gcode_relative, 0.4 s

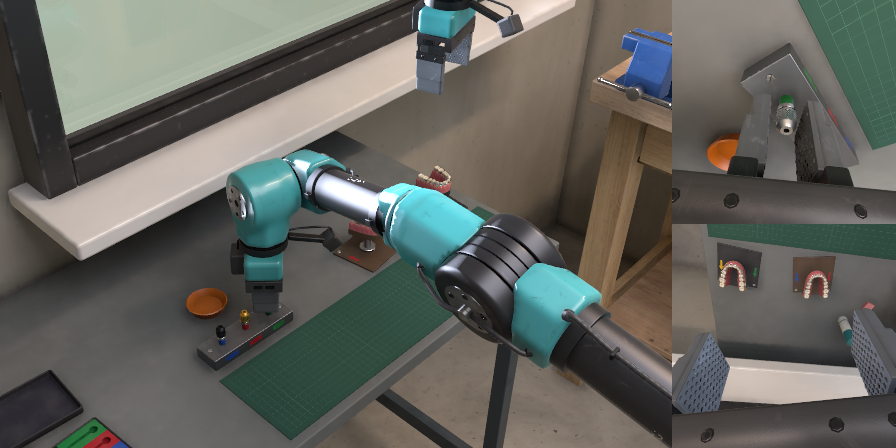R 677 -306 334, 0 0 -100, 0 100 0, 94. L 828 -22 50, 2 1 -100, -50 86 0, 22. Camera 281 785 905, 38 -71 -60, -89 -46 -1

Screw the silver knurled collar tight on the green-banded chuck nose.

T2 G91 G1 X0.0 Y0.0 Z0.0 A-1.1 B0.0 C45.5 S22.2
